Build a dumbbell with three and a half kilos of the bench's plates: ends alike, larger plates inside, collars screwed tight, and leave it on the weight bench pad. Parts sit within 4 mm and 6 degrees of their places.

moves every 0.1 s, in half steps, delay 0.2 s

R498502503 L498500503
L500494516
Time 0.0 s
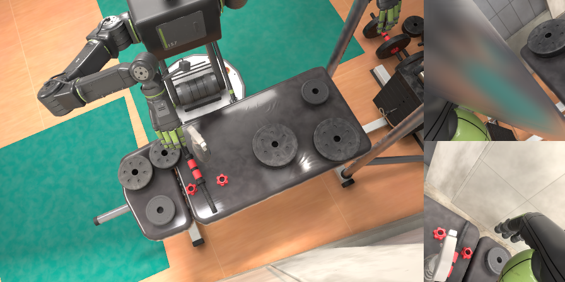C571 R447738340500600499534500406096t515488623i521606624m504606625r487607622l472604602e363711359 L608749438499600500466499594096t515512623i521394624m504394625r487393622l472396602e553726516

L501482538
R496500502 L501472564498502503500
L497468582498502508500
L490472594497502512500
L481478596498504515500
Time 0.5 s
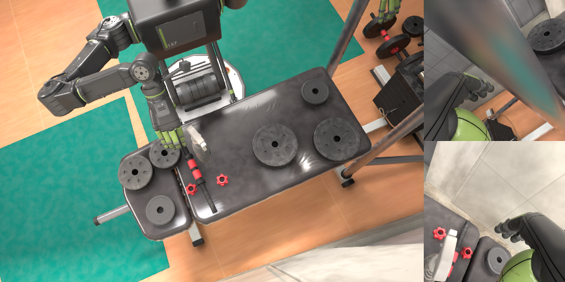C571 R447738340500600499534500406096t515488623i521606624m504606625r487607622l472604602e364711359 L608744448497600500467499594096t515512623i521394624m504394625r487393622l472396602e551725518

L467486592500506516500
L451494585501504517500
L433502569506502513500
L418508551511500509500
L407514523516498505500
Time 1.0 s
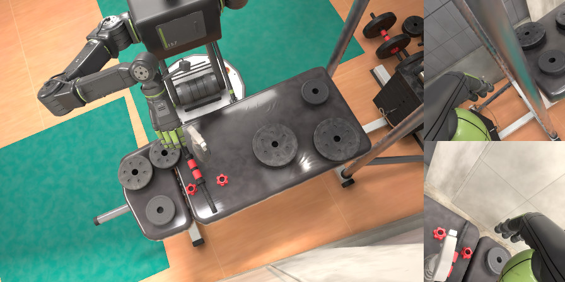C571 R447738340500600499534500406096t515488623i521606624m504606625r487607622l472604602e363711359 L599740472483599499470496595096t515512623i521394624m504394625r487393622l472396602e543726526

L402518497519498500500
L404520473520496494500
L410518455518494490500e487496506
L416518442518494490500e510494495
L421516434517496487500e526478483
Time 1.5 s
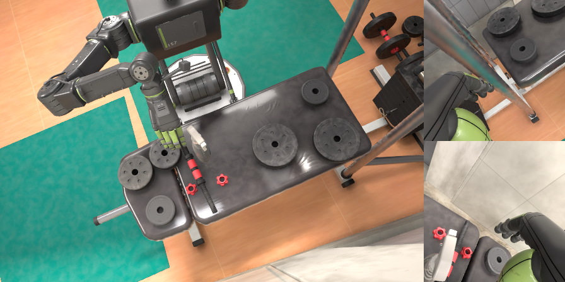C571 R447738340500600499534500406096t515488623i521606624m504606625r487607622l472604602e364711359 L574744473484597515468480593096t515512623i521394624m504394625r487393622l472396602e527726537

L428516426514496488500
L434516420513496489500
L440514417512496491500
L447514414510496492500
L452512413507498492500
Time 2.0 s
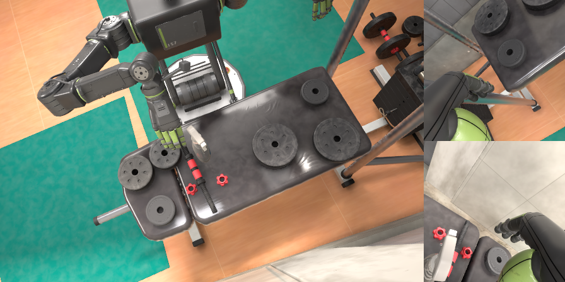C571 R447738340499600499534500406096t515488623i521606624m504606625r487607622l472604602e364711359 L555748454494595530461470587096t515512623i521394624m504394625r487393622l472396602e530721534

L458512411505498496500
L466510421501498498500e603486376
L475510433500498500500e582492388
L483506455e551486416
L491504483e526488450
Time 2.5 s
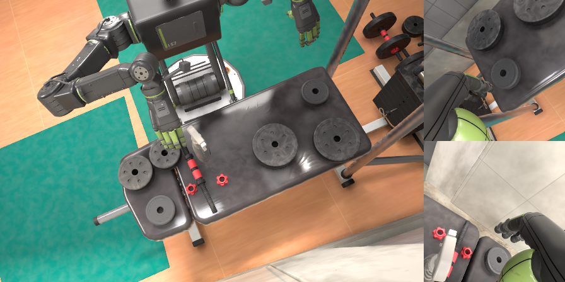C571 R447738340499600499534500406096t515488623i521606624m504606625r487607622l472604602e364711359 L544751430499593536458467584096t515512623i521394624m504394625r487393622l472396602e551710512

L496500502498500499500e511492474
L499500509e507492481
Le506488483
hold
hold
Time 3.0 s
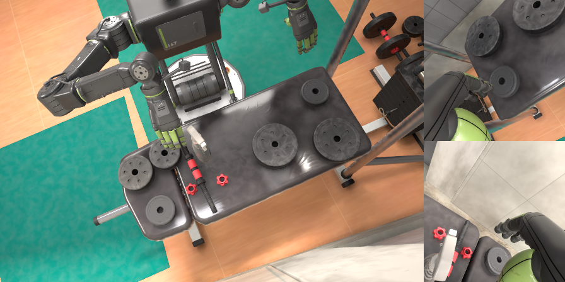C571 R447738340500600499534499406096t515488623i521606624m504606625r487607622l472604602e364711359 L543751425499593536457467584096t515512623i521394624m504394625r487393622l472396602e557710503

hold
hold
L498502511
hold
hold
hold
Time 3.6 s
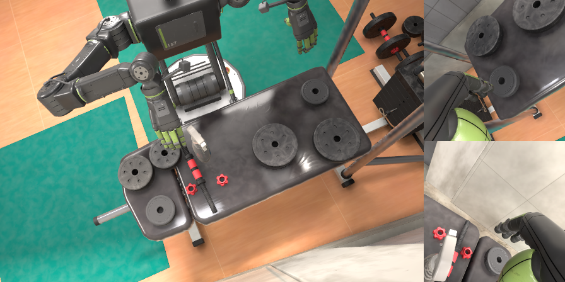C571 R447738340500600499534500406096t515488623i521606624m504606625r487607622l472604602e364711359 L543752425499593536457467584096t515512623i521394624m504394625r487393622l472396602e557710504

B496498496
B487492485
B478486474
B476485471
B482490479
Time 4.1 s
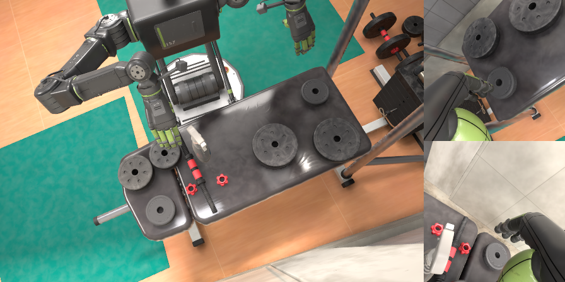C571 R442738342499600500531500405096t515488623i521606624m504606625r487607622l472604602e360711362 L540752425499593536460467585096t515512623i521394624m504394625r487393622l472396602e556710504

L494504490
L503508481
L505508487
hold
hold
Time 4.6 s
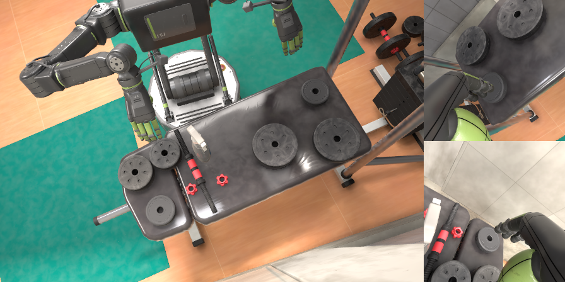C571 R430738346499600500527500404096t515488623i521606624m504606625r487607622l472604602e347712372 L532752424502593536464467587096t515512623i521394624m504394625r487393622l472396602e552708499

hold
hold
hold
hold
hold
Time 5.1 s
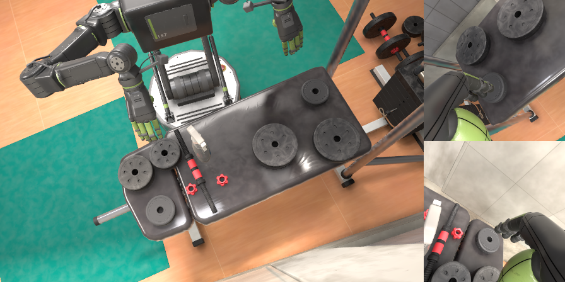C571 R430737347500600499527500404096t515488623i521606624m504606625r487607622l472604602e347712372 L532752425502593536464467587096t515512623i521394624m504394625r487393622l472396602e552707499

L497500501
L504500493496500500500
L514502480493498501500e517528488
L527506469488496501500e524542479
L539508459485494499500e531556475
